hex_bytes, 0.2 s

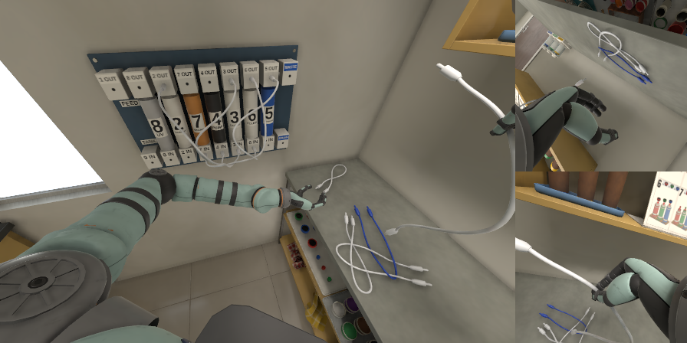R 364 123 232, 7 88 46, 99 0 -15, 0, tips 10 34 104, 15 38 104, 6 38 53. L 196 452 400, 71 3 70, -69 -19 70, 36, tips 13 -15 105, 18 -64 105, 3 -64 106. Base. Head 20 40. Camera 1503, -1 66 75, 100 1 0

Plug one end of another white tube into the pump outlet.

7FC8047FE800800800FFF8008008008008008008008008006124287EFAC39618A18A8800800800800800800800800800800800800800800
